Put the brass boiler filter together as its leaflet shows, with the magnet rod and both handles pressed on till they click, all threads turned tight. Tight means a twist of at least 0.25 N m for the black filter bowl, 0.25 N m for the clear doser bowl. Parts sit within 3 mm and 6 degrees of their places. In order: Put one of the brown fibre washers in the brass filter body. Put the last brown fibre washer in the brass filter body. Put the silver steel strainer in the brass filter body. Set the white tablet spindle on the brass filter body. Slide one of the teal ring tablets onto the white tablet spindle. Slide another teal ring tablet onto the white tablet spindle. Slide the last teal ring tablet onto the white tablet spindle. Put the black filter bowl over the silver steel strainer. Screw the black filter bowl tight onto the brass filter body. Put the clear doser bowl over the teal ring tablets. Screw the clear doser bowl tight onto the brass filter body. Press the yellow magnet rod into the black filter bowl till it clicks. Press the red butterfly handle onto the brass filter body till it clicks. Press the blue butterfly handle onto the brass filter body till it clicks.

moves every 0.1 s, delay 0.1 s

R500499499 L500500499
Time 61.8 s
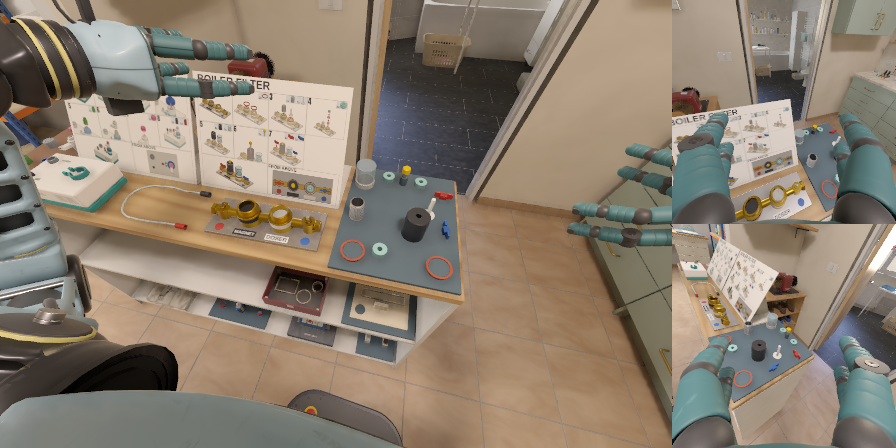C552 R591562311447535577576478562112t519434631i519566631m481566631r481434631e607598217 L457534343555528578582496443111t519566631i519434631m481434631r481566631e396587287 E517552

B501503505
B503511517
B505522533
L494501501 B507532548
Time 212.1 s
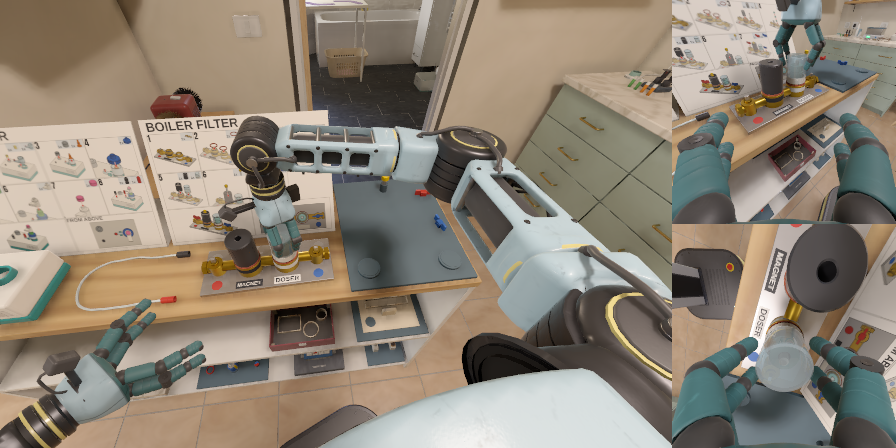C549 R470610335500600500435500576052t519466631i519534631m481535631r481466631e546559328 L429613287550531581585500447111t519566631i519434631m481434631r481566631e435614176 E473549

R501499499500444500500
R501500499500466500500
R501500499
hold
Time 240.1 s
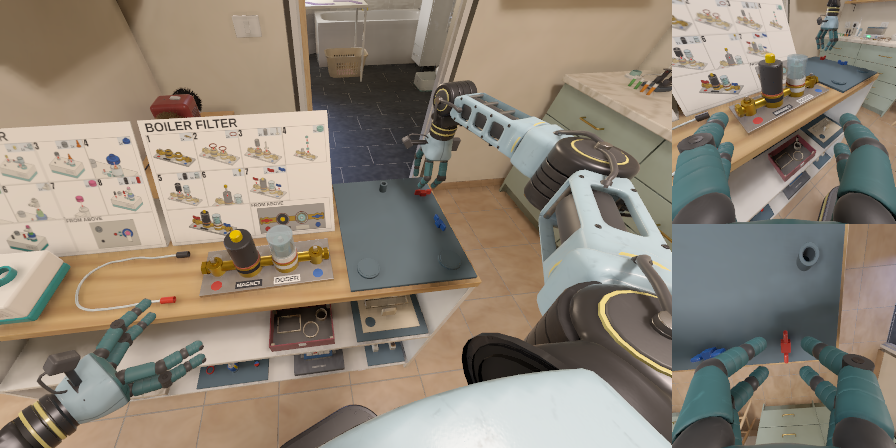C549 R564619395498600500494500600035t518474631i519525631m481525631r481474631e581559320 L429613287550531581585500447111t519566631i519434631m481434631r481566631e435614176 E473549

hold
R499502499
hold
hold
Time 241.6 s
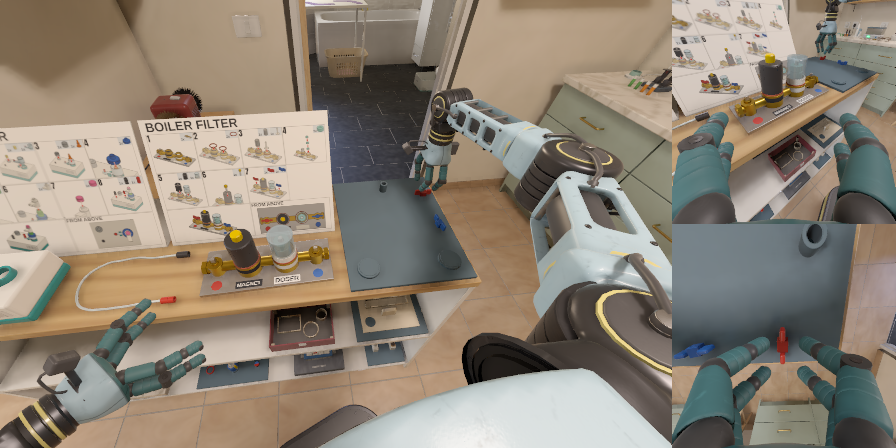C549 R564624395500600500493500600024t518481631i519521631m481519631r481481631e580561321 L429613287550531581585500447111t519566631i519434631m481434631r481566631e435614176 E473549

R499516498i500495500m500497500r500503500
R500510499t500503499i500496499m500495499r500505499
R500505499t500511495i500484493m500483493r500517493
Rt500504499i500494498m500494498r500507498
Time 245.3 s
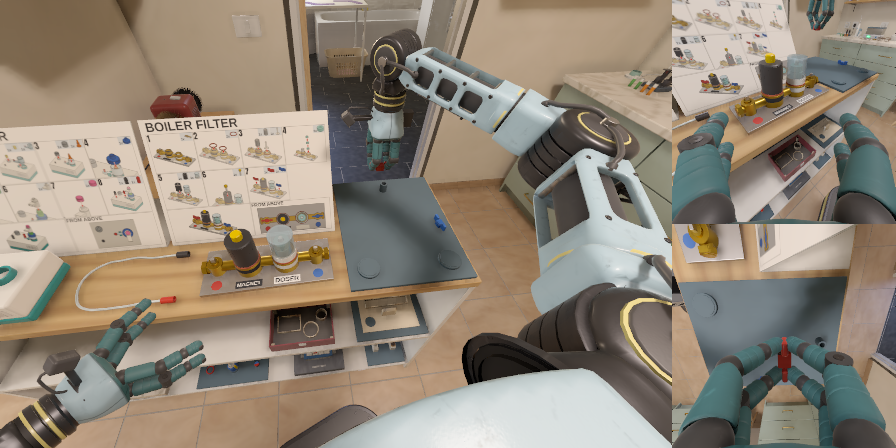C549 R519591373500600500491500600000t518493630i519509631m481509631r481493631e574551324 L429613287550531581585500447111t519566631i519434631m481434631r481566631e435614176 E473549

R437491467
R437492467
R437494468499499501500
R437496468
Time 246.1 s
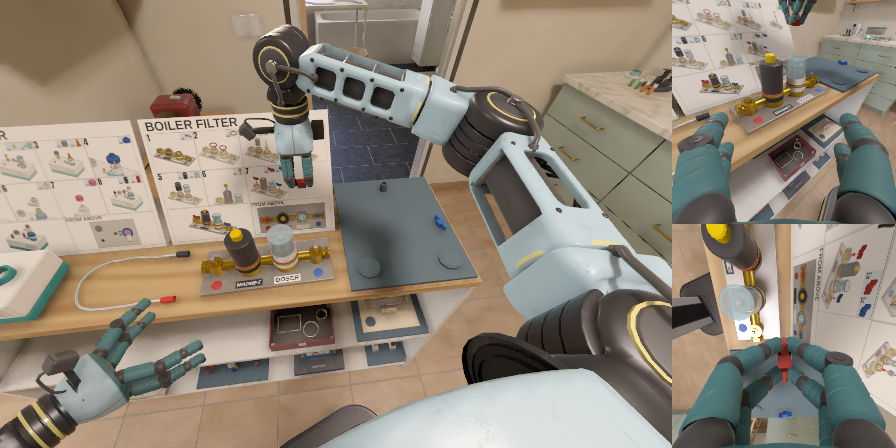C549 R478587353500600500489500599000t518493630i519509631m481509631r481493631e548547328 L429612287550531581585500447111t519566631i519434631m481434631r481566631e435614176 E473549

R437506469t500526484i500459466
R437509469500499501500
R438513470
R440519471501499501500
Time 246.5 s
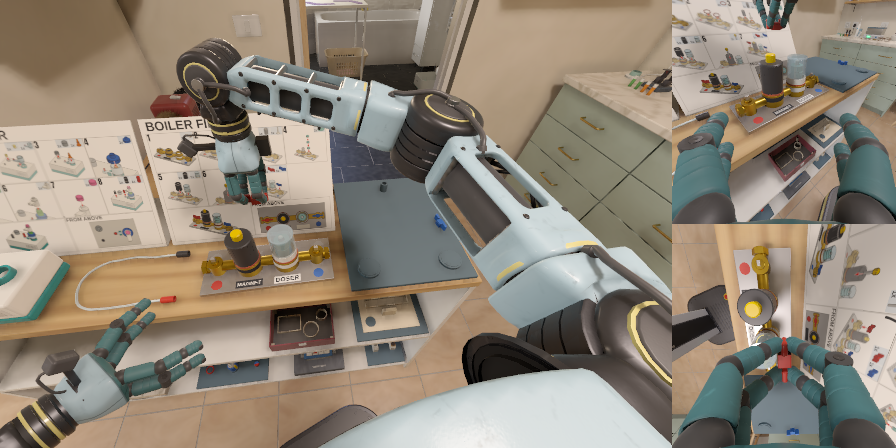C549 R453589342501600499488501599000t518493630i519509631m481509631r481493631e523547323 L429612287550531581585500447111t519566631i519434631m481434631r481566631e435614176 E473549

R443525472501499501500
R452536475
R463545479
R478547487501499501500
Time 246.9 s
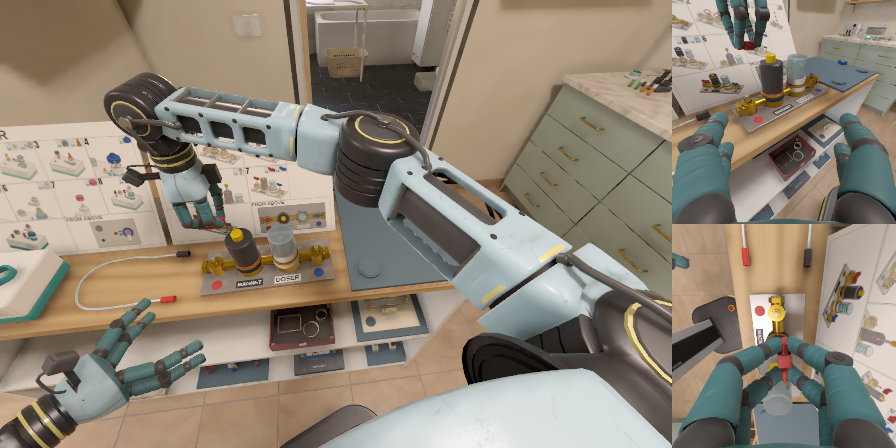C549 R435597333501600499487501599000t518493630i519509631m481509631r481493631e509549316 L429612287550531581585500447111t519566631i519434631m481434631r481566631e436614176 E473549

R490544493
R498534498
R501523499
R502512500
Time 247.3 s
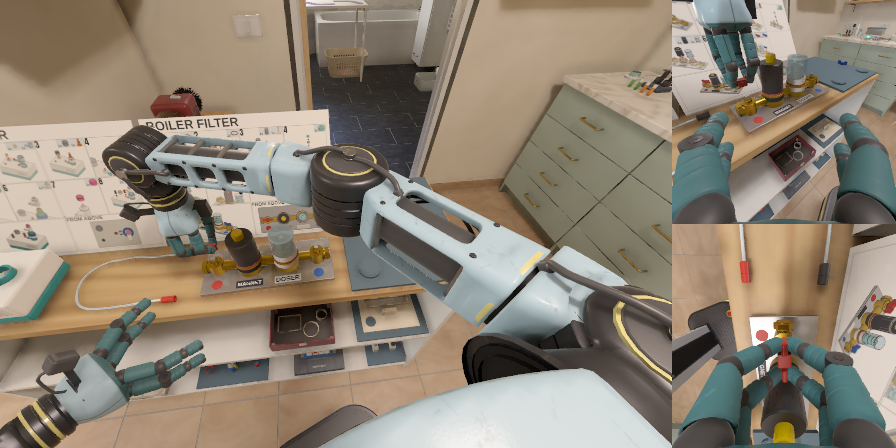C549 R429613330501600500487500599000t518493630i519509631m481509631r481493631e503557311 L429612287550531581585500447111t519566631i519434631m481434631r481566631e435614176 E473549

hold
R502501500
hold
hold
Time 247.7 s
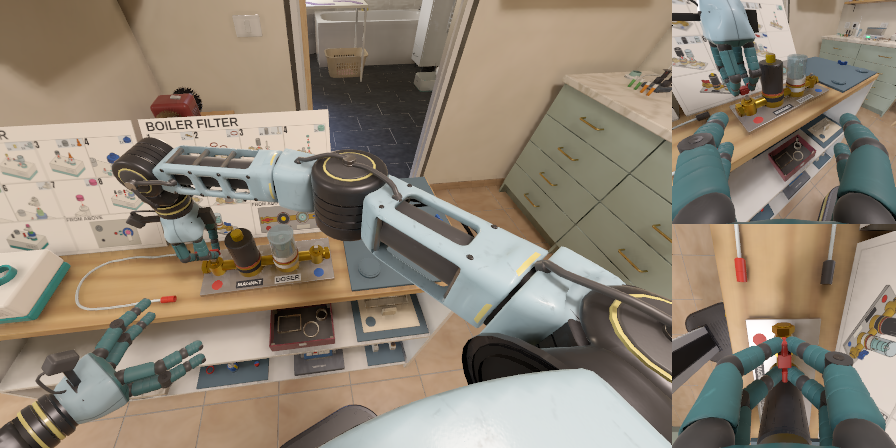C549 R429616330500600500487500599000t518493630i519509631m481509631r481493631e504558311 L429612287550531581585500447111t519566631i519434631m481434631r481566631e435614176 E473549

hold
hold
R503499500
hold
R503500500
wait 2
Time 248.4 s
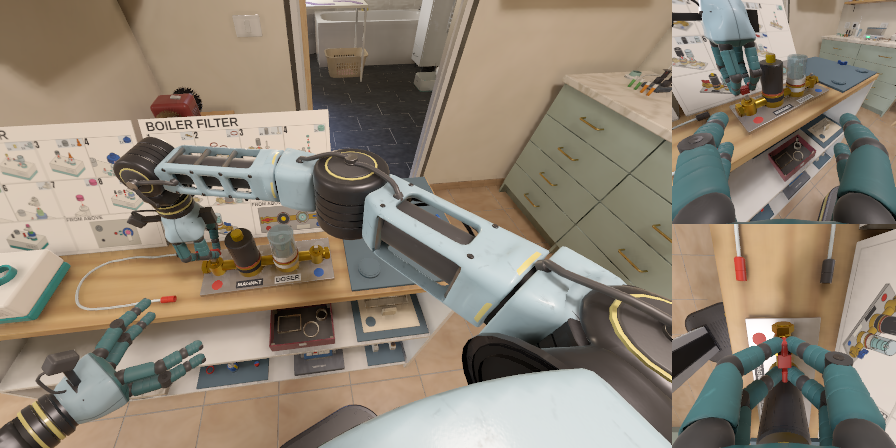C549 R430616330500600500487500599000t518493630i519509631m481509631r481493631e504558311 L429612287550531581585500447111t519566631i519434631m481434631r481566631e435614176 E473549

hold
R503502499t500525484m500461468
R504505498500501501500
R504508498
R503507499
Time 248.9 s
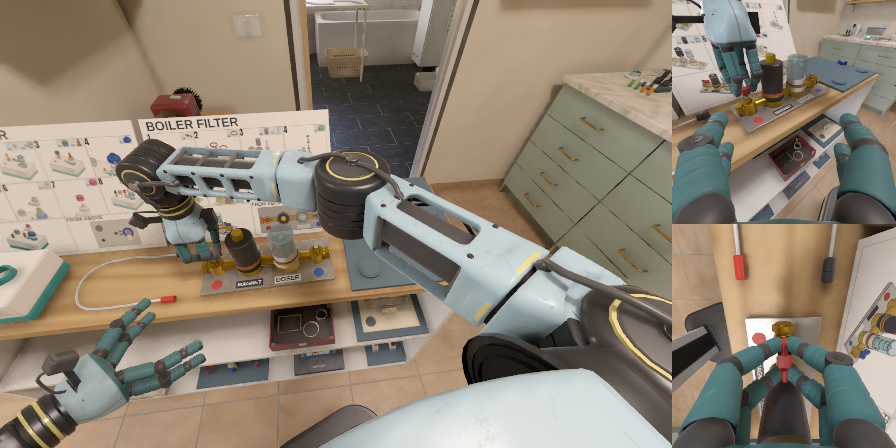C549 R430617330500600500487500599000t518492630i519508631m481509631r481493631e505559312 L429612287550531581585500447111t519566631i519434631m481434631r481566631e435614176 E473549

R502505499500500500500
hold
hold
hold
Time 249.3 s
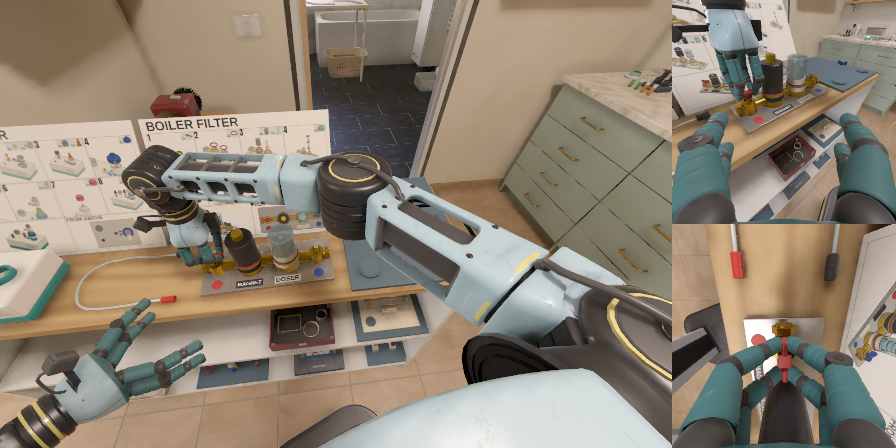C549 R430619330500600500487500599000t518492630i519508631m481509631r481493631e505559312 L429612287550531581585500447111t519566631i519434631m481434631r481566631e435614176 E473549

R501502500
R501505500
R501508500
R502508500
R502511500
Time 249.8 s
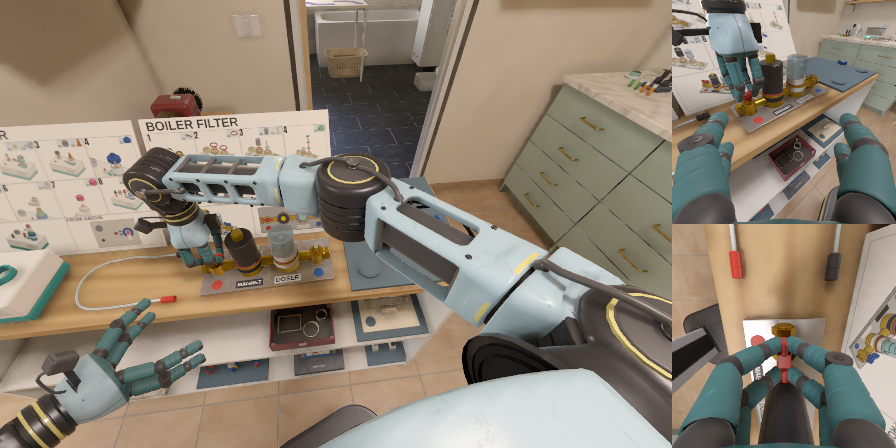C549 R430620330500600500487499599000t518492630i519508631m481509630r481493631e505560312 L429612287550531581585500447111t519566631i519434631m481434631r481566631e435614176 E473549

R502513500
R502513500t500527482i500460468m500462470
hold
R502509500
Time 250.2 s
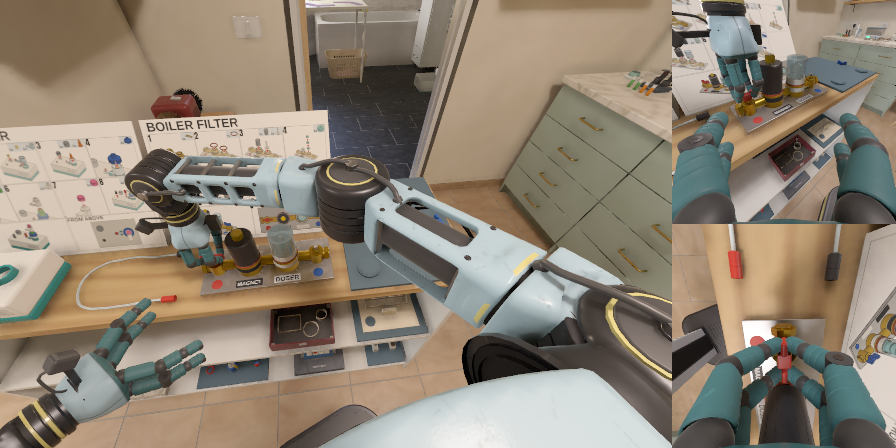C549 R430620331499600501487499599000t518492630i519508631m481509630r481493630e504560313 L429612287550531581585500447111t519566631i519434631m481434631r481566631e435614177 E473549

R502504500
R502500500
R502497500
R502496500
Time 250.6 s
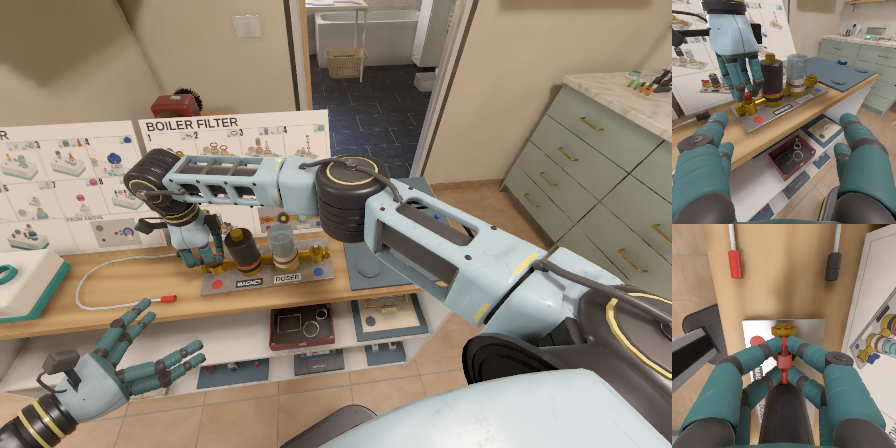C549 R430620330500600501487499599000t518493630i519508631m481509630r481493630e505560312 L429612287550531581585500447111t519566631i519434631m481434631r481566631e435614177 E473549

hold
hold
R502497500t500521488i500468478m500469480r500531479
R502498500t500508497i500488495m500488495r500512495
Rt500499500i500501500m500501500r500499500
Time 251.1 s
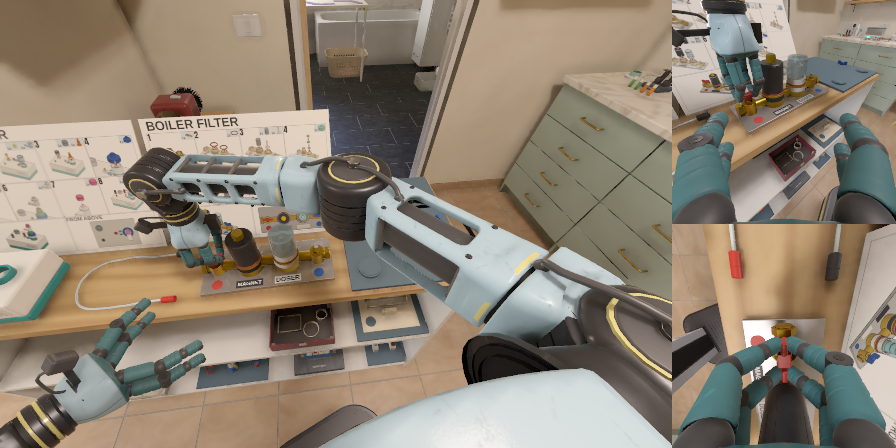C549 R430620330500600500487500599000t518492630i519508631m481509630r481492631e505560312 L429612287550531581585500447111t519566631i519434631m481434631r481566631e436614176 E473549

R502497500t500497500i500503500m500503500r500497500
R501487500500502500500t500496499i500505499m500505499r500496499
R501473501501504501500t500489499i500512499m500512499r500488499
R504457503503509502500t500487500i500510500m500509500
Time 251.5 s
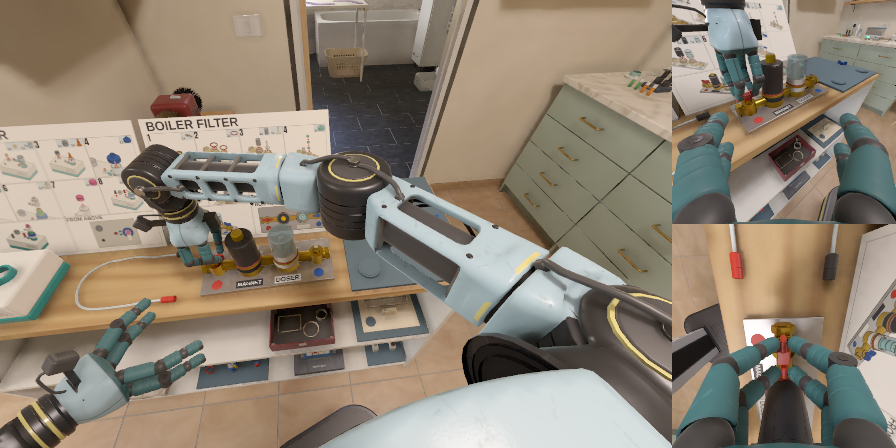C549 R430617330500600500488500599009t518487630i519513631m481513630r481488631e505559312 L429612287550531581585500447111t519566631i519434631m481434631r481566631e435614176 E473549

R511447505505513503500t500493501r500492500
R527448508507516505500i500502500r500497500
R544454509508517507500
R558465511509518508500
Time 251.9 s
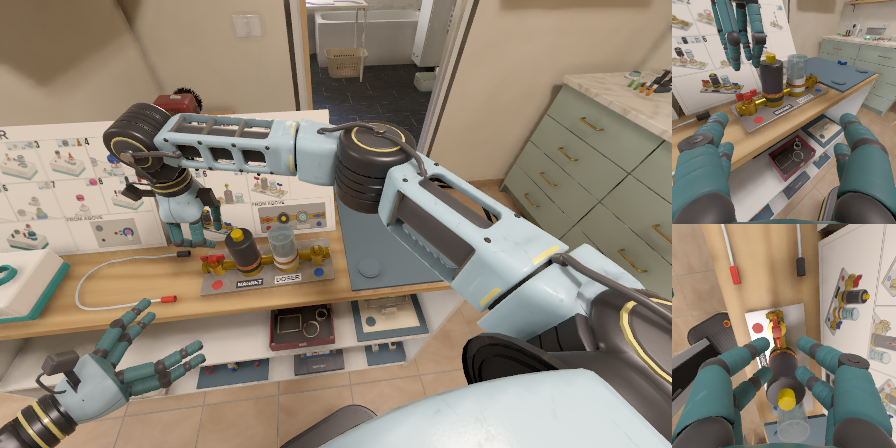C549 R435600332496600508504493600027t518478631i519521631m481521631r481479631e511551317 L429612287550531581585500447111t519566631i519434631m481434631r481566631e436614176 E473549

R564474512508517508500
R567482512507516507500
R567487513506516507500
R568491513505515507500
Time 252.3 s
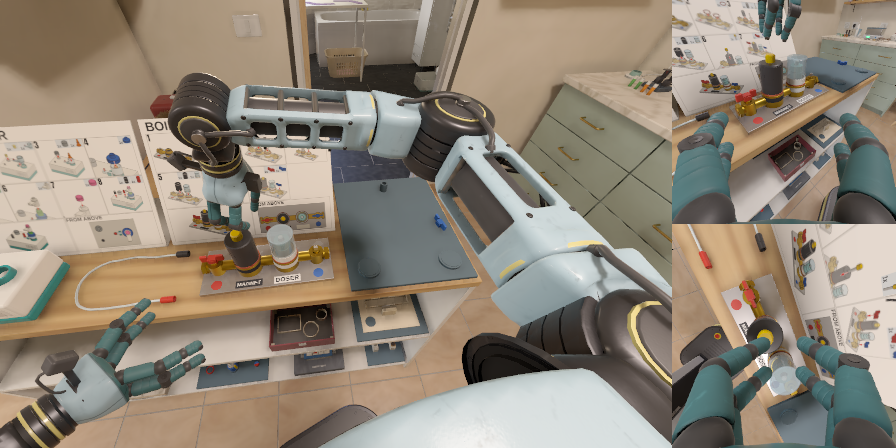C549 R459591337487597521527483595026t518478631i519521631m481521631r481479631e542547328 L429612287550531581585500447111t519566631i519434631m481434631r481566631e435614176 E473549

R569493514504515506500
R569496515503515506500
R569498515502515505500
R568500515500514505500
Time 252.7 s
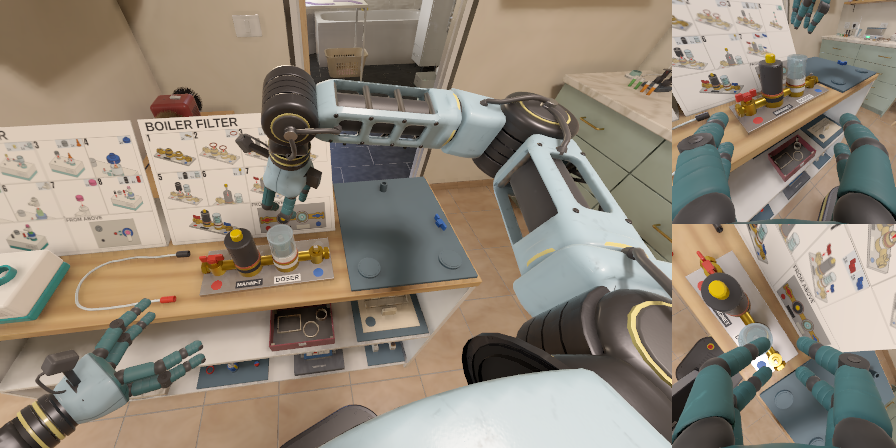C549 R482589343483594529545482587026t518478631i519521631m481521631r481479631e567548326 L429612287550531581585500447111t519566631i519434631m481434631r481566631e435614176 E473549

R568501515499514504500
R567503516497514504500
R567505517496514503500
R567506517495515502500
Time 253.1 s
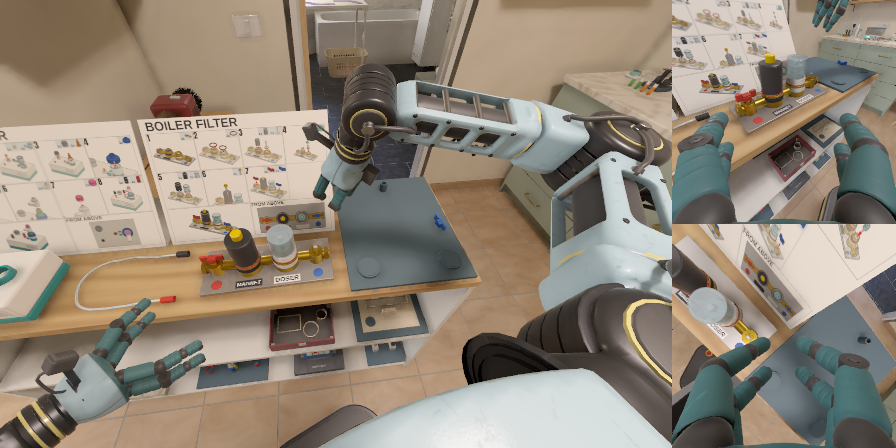C549 R505589348482594529560487579026t518478631i519521631m481521631r481479631e588551316 L429612287550531581585500447111t519566631i519434631m481434631r481566631e435614176 E473549

R567507517494515501500
R567509516493515500500
R566510516491515499500
R565513516490516499500
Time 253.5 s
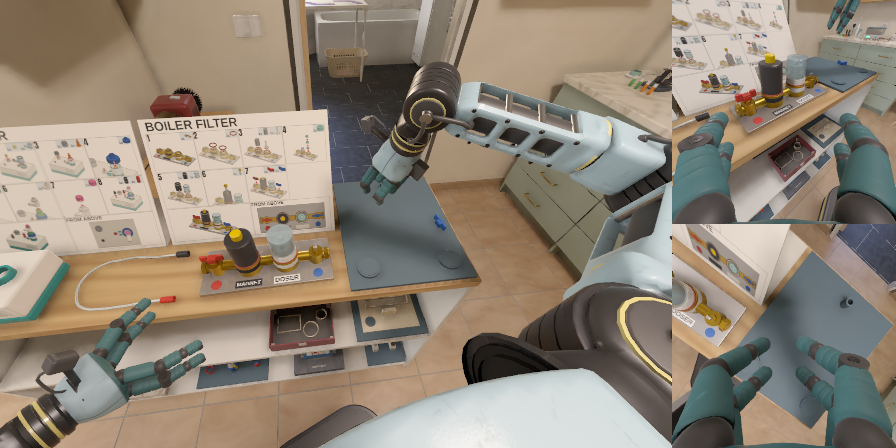C549 R525592354485595526572493569026t518478631i519521631m481521631r481479631e599552307 L429612287550531581585500447111t519566631i519434631m481434631r481566631e435614176 E473549

R564516516489516498500
R563520516489516497500
R561523516488517495500
R557529515489517495500
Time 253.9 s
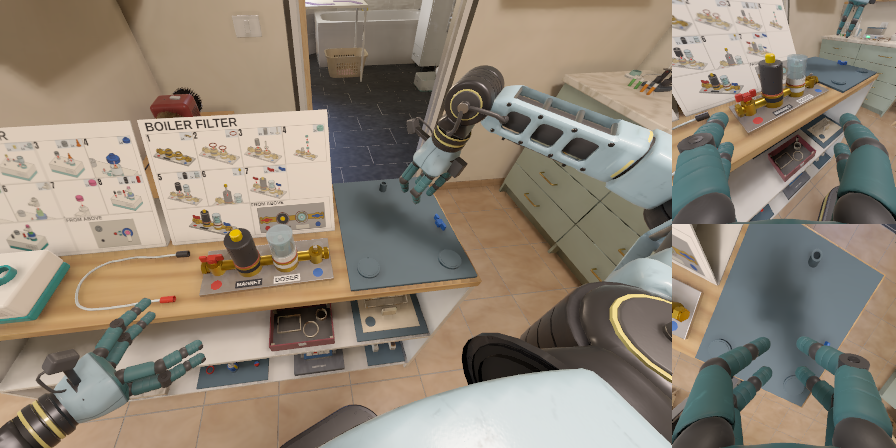C549 R550599360491599513585501553026t518478631i519521631m481521631r481479631e607552297 L429612287550531581585500447111t519566631i519434631m481434631r481566631e434614176 E473549

R552534513489517495500
R543537510491516495500
R532538507493514495500
R520535504496511496500
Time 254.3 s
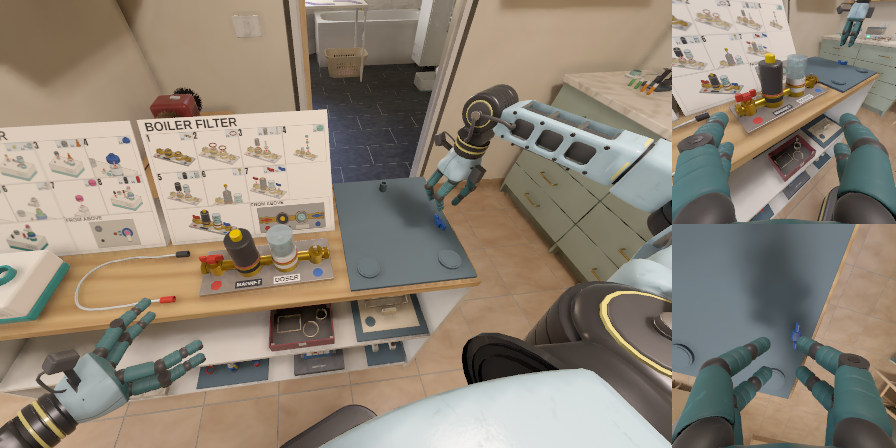C549 R567611364497600502594502535026t518478631i519521631m481521631r481479631e607553297 L429612287550531581585500447111t519566631i519434631m481434631r481566631e434614176 E473549

R511531502498509498500
R504522501
R502515499
R500507499
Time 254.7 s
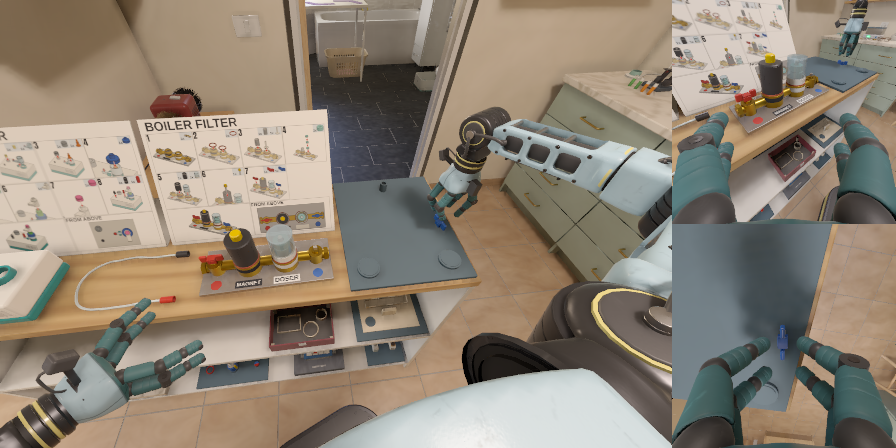C549 R570620365499600500596501528026t518478631i519521631m481521631r481479631e606554298 L429612287550531581585500447111t519566631i519434631m481434631r481566631e434614176 E473549

hold
hold
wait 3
R498499498
hold
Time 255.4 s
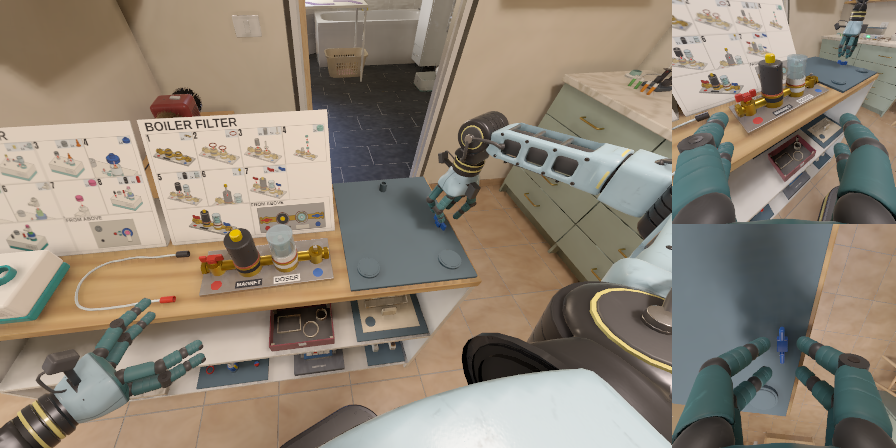C549 R570621365499600500596501528026t518478631i519521631m481521631r481479631e606555298 L429612287550531581585500447111t519566631i519434631m481434631r481566631e434614176 E473549

hold
hold
R498505499500501499500t500505500i500495500m500497500r500504500
R498512499m500496500
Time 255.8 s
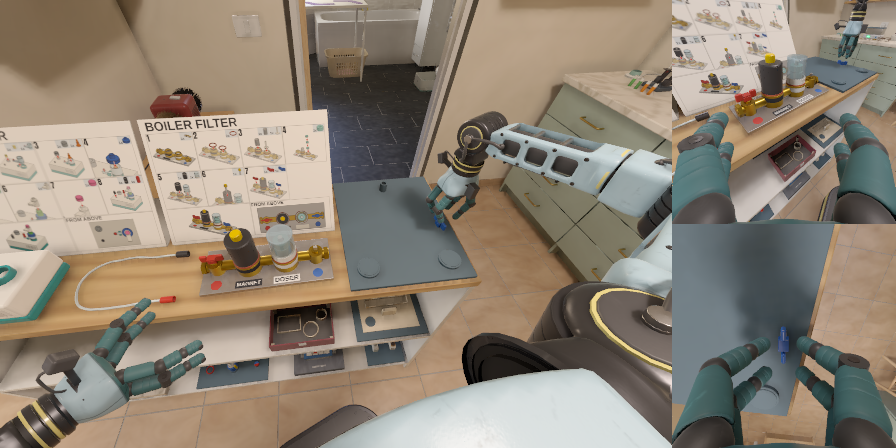C549 R569622365499600500596501527024t518480631i519520631m481520631r481479631e606555298 L429612287550531581585500447111t519566631i519434631m481434631r481566631e434614176 E473549

R497517499t500505500i500495500
R498518498t500501500i500499500m500499500
R499514498t500507497i500489496m500490497r500510497
R500509498t500501500i500499500m500498500r500502500
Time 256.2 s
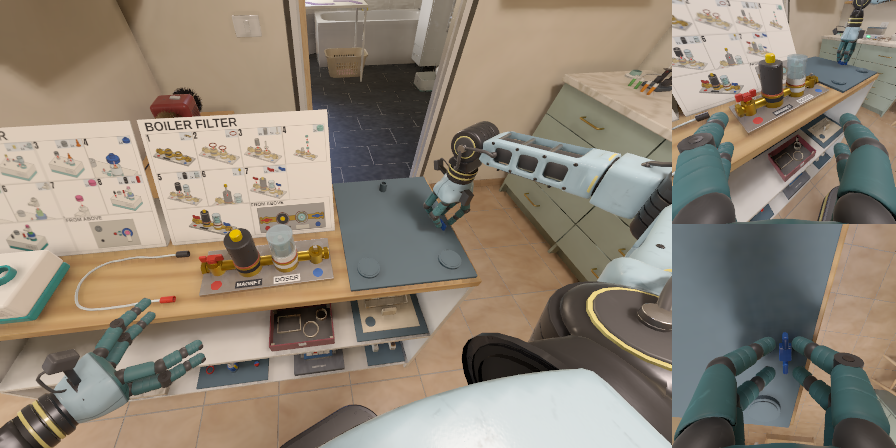C549 R569628364500600500596500527013t518485630i519514630m481516630r481484630e605556299 L429612287550531581585500447111t519566631i519434631m481434631r481566631e435614176 E473549

R500504499t500507498i500490496m500491497r500509497
Rt500497501i500503501m500503501r500497501
Rt500497501i500504502m500503502r500497502
Ri500506502r500496502
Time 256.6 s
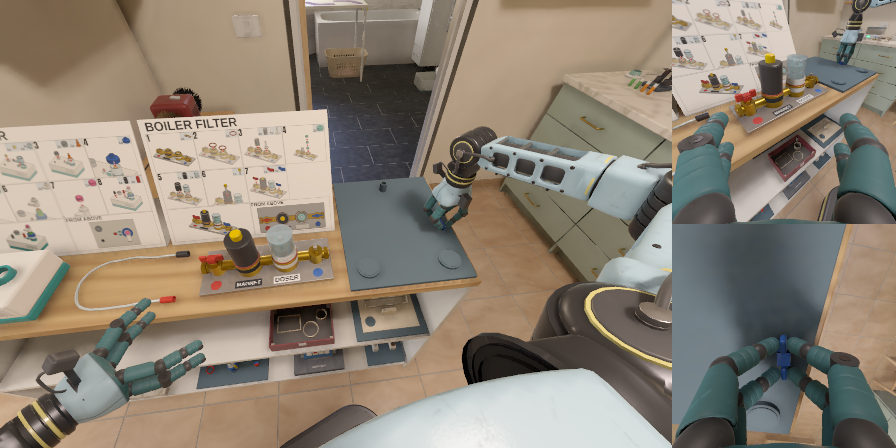C549 R569629365500600500596500527010t518486630i519512630m481513630r481486630e605556300 L429612287550531581585500447111t519566631i519434631m481434631r481566631e434614176 E473549

Ri500503501
Rt500504500i500496500m500496500r500504500
Ri500496500m500495500
Rt500505500i500496500m500495500r500505500
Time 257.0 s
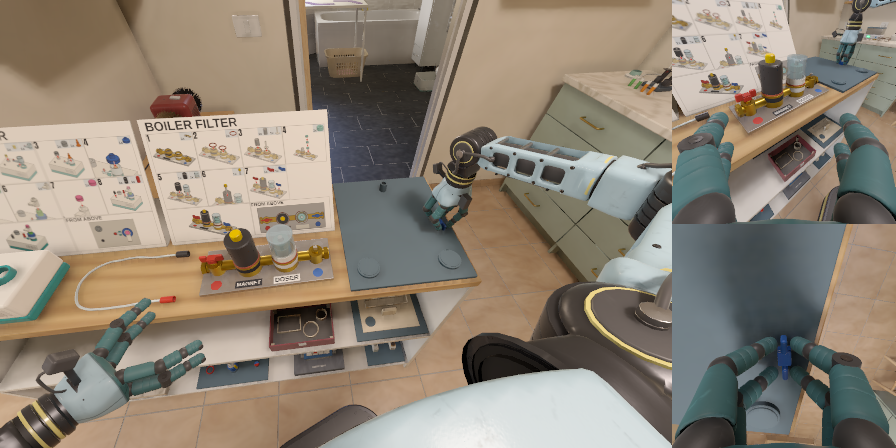C549 R569629365500600500596500527010t518487631i519513631m481513631r481487631e605556300 L429612287550531581585500447111t519566631i519434631m481434631r481566631e434614176 E473549

Rt500504500i500496500m500495500r500504500
Rt500504500i500496500m500495500r500504500
Rt500504498i500493497m500492497r500507497
Rt500515492i500477487m500477486r500523487
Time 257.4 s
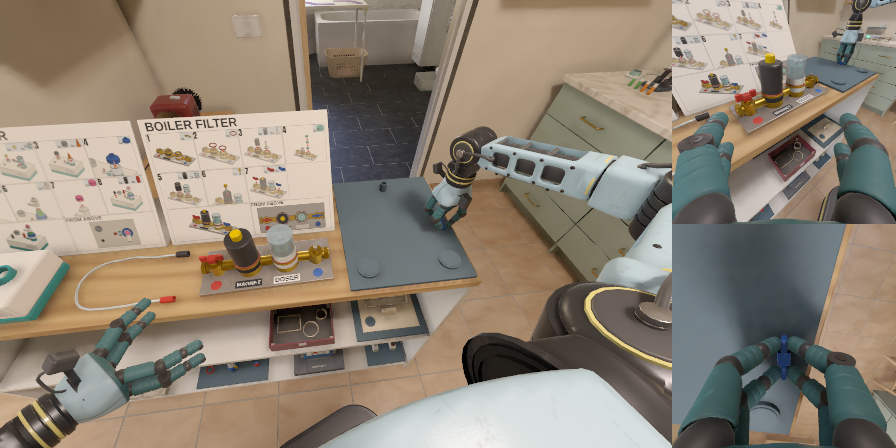C549 R569629365500600500596500527004t518491631i519510631m481510632r481490631e605556300 L429612287550531581585500447111t519566631i519434631m481434631r481566631e434614176 E473549

Rt500524485i500464474m500464473r500536474
R499498498500501499500t500526483i500462470m500461469r500539470
R499493498500502499500m500462470r500538470
R497487498500504500500
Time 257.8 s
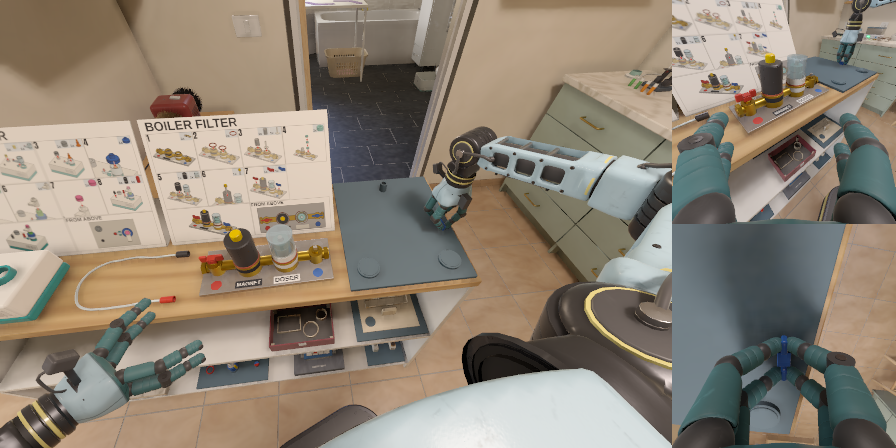C549 R569629364501600500597500526000t518492630i519509630m481508631r481492630e605556300 L429612287550531581585500447111t519566631i519434631m481434631r481566631e434614176 E473549

R493485497501509500500
R487485495501514500500
R481487493500518500500
R476488491500519500500
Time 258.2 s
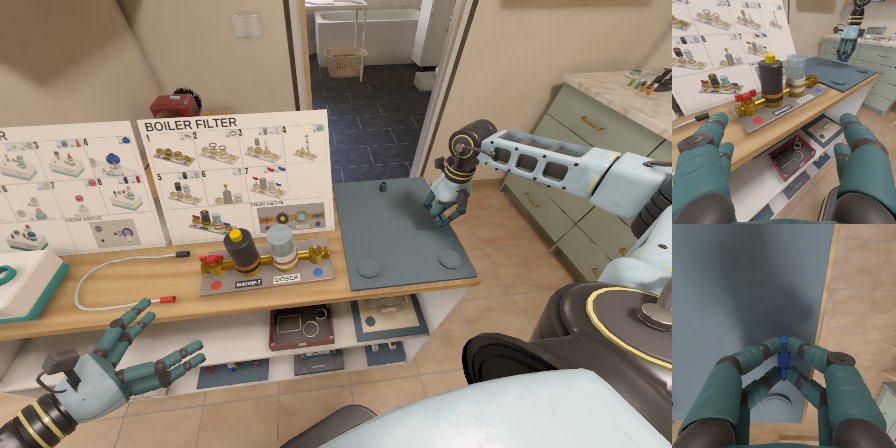C549 R566625364501600501599499515000t518492630i519509630m481508631r481492630e605555299 L429612287550531581585500447111t519566631i519434631m481434631r481566631e434614176 E473549

R475490491500517500500
R477492491500514500500e497498506
R483494493500510500500e497498505
R489495495500507500500e498498504
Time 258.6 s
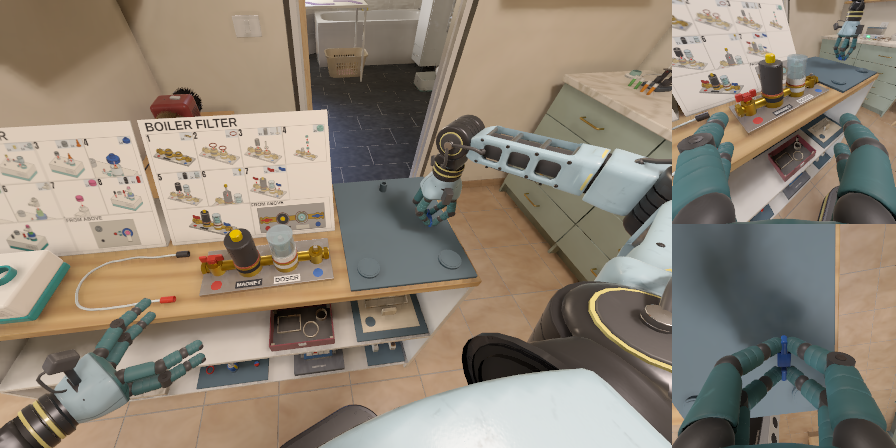C549 R557622361501600501600499494000t518492630i519509630m481508631r481492630e604556301 L429613287550531581585500447111t519566631i519434631m481434631r481566631e435614176 E473549

R494497497e498500502
R497498498e500500501
Re499500502
hold
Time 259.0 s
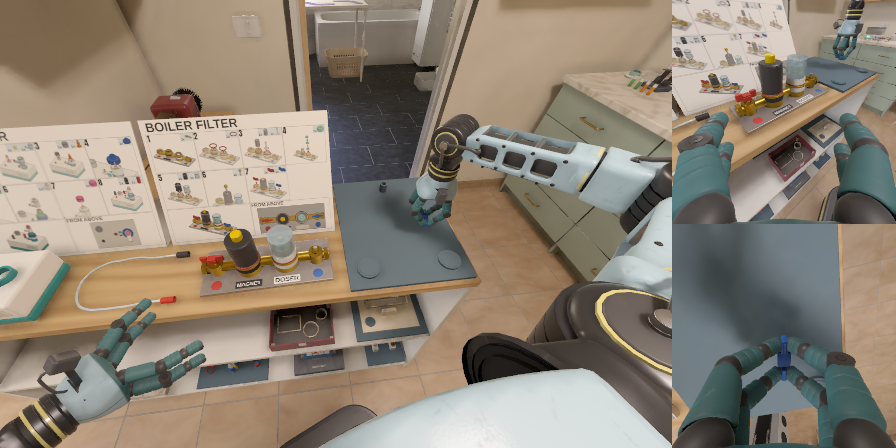C549 R556621360501600500600499490000t518492630i519509630m481508631r481492630e603555302 L429613287550531581585500447111t519566631i519434631m481434631r481566631e435614176 E473549

hold
hold
R490497495500505500500
R478494492500511500500
R466491488500518500500
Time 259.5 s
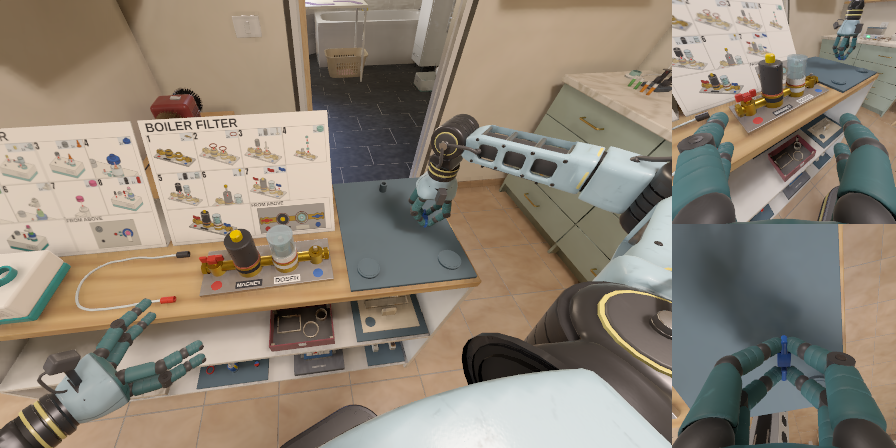C549 R555621360501600500599499489000t518492630i519509630m481508631r481492630e603555302 L429613287550531581585500447111t519566631i519434631m481434631r481566631e435614176 E473549

R458490486500521500500
R453490484500523501500t500524485m500462469
R451490483500523501500
R450490482500524501500e479498521
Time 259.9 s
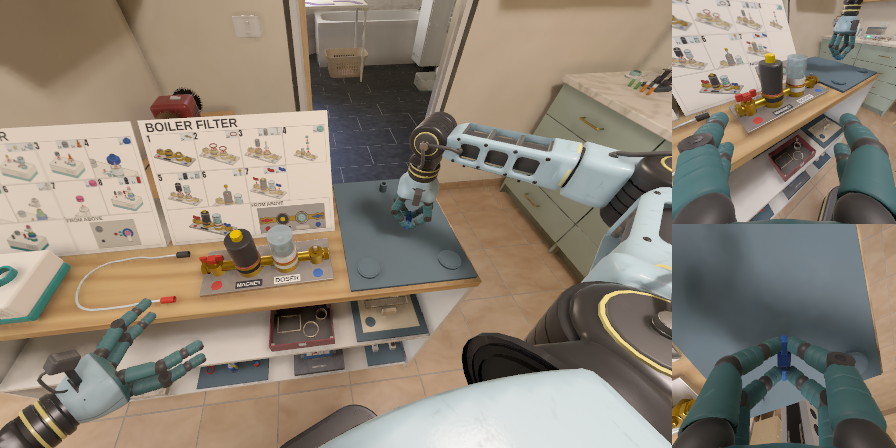C549 R542618356501600500594499467000t518492630i519509630m481508631r481492630e599556307 L429613287550531581585500447111t519566631i519434631m481434631r481566631e435614176 E473549

R451491482500524500500e475498522
R450492482500524500500
R450493483500524500500
R451493483500524500500
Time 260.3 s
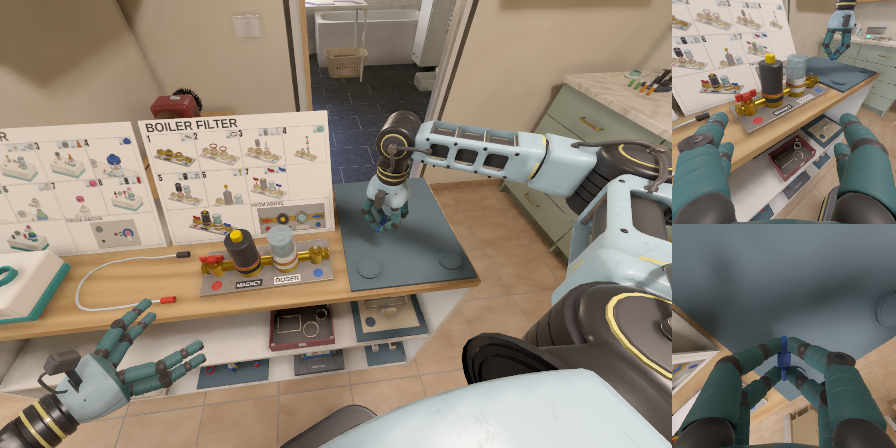C549 R522615350501600500579499438000t518492630i519509630m481508631r481492630e588556316 L429613287550531581585500447111t519566631i519434631m481434631r481566631e435614176 E473549

R452494483500524501500
R453495483500524501500
R454496483500524501500
R456497484500524500500
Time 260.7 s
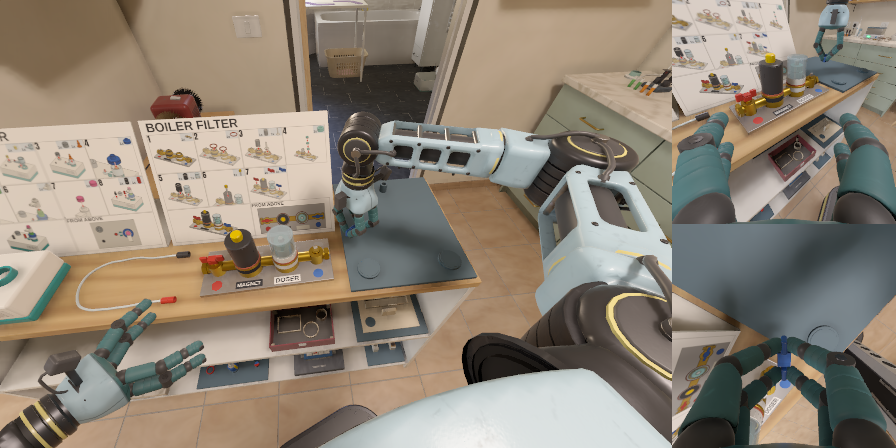C549 R507613345501600500561500420000t518492630i519509630m481508631r481492630e580557321 L429613287550531581585500447111t519566631i519434631m481434631r481566631e435614176 E473549

R459499486500524500500
R463501487500523501500
R469503489501522501500e474500507
R478504491501520501500
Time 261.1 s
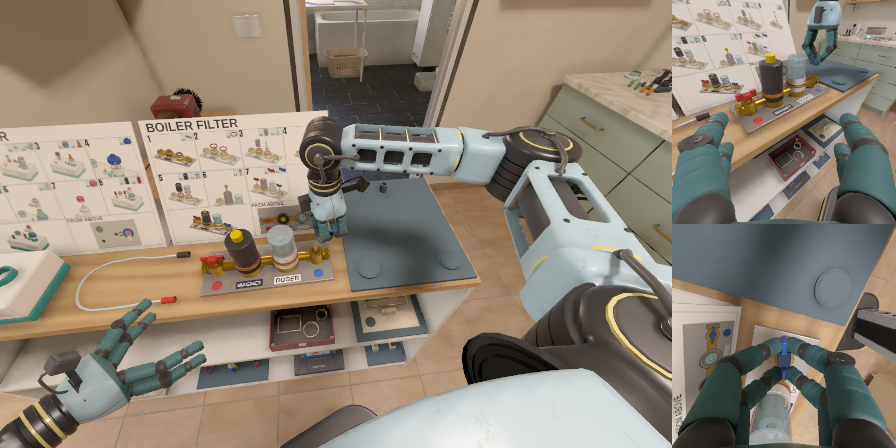C549 R493613340501600500535499406000t518492630i519509630m481508631r481492630e567558326 L429613287550531581585500447111t519566631i519434631m481434631r481566631e435614176 E473549

R486505494501516500500
R493507496500511500500
R497507498
R500506499500502501500
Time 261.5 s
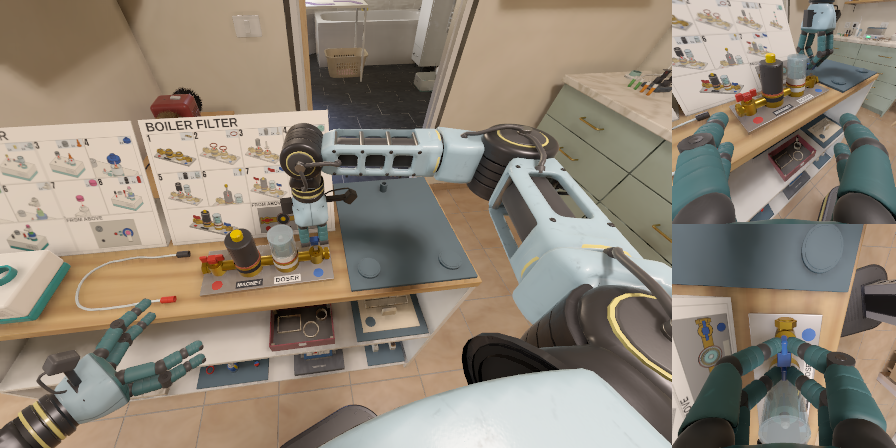C549 R486615338501600500515500401000t518492630i519509630m481508631r481492630e562558327 L429613287550531581585500447111t519566631i519434631m481434631r481566631e435614176 E473549

hold
hold
hold
hold
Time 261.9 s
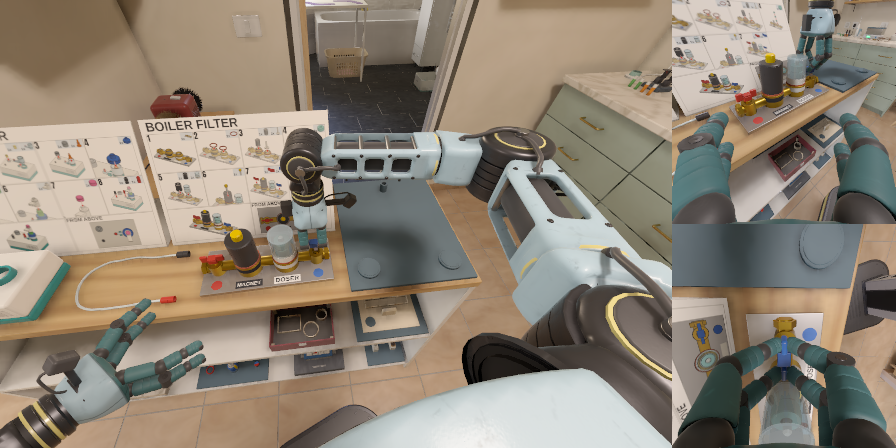C549 R486616338500600500513500401000t518492630i519509630m481508631r481492630e562559327 L429613287550531581585500447111t519566631i519434631m481434631r481566631e435614176 E473549

hold
hold
R501500500
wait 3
R502501498
R504503498500499500500
R504506498
R503506499
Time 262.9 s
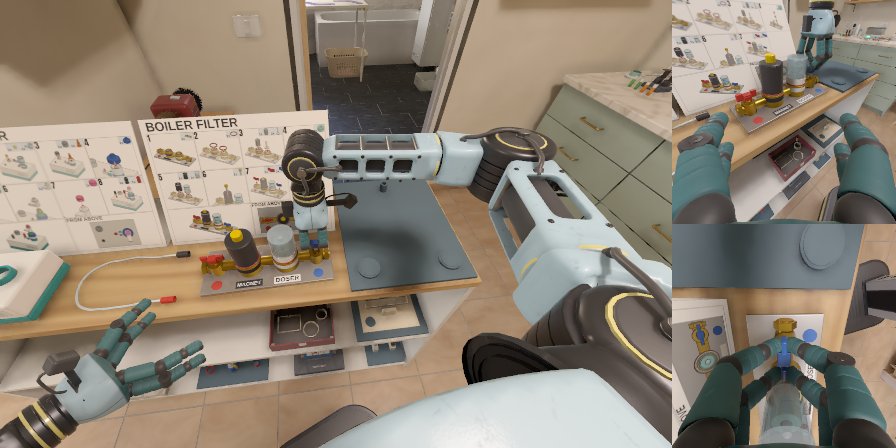C549 R487617338500600500514500401000t518492630i519509630m481508631r481492630e562559327 L429613287550531581585500447111t519566631i519434631m481434631r481566631e435614176 E473549

hold
R501503499
hold
hold
